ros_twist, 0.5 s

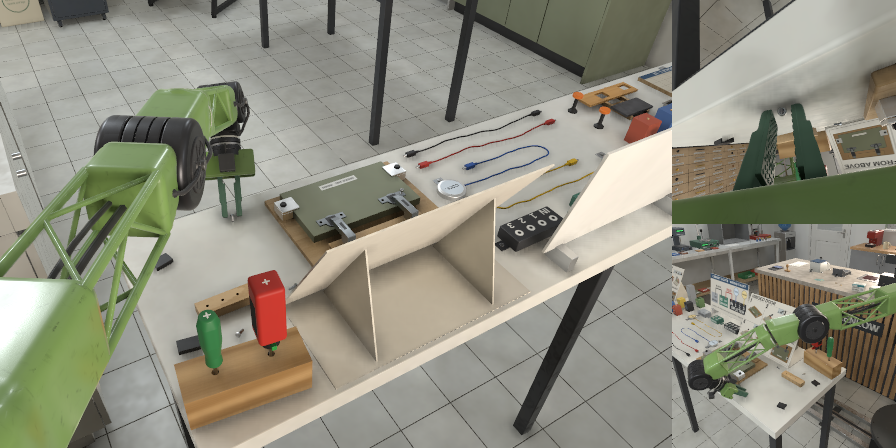R 1011 68 6, -67 -22 -71, 31 -95 0, 18. Base. Camera 154 -231 776, 75 7 -66, 13 -99 3

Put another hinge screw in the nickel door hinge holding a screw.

twist: {linear: {x: 0.000, y: 0.000, z: 0.000}, angular: {x: 0.00, y: 0.00, z: 0.00}}
gripper: {position: 0.000}
cmd_vel: {linear: {x: 0.000, y: 0.000}, angular: {z: 0.000}}
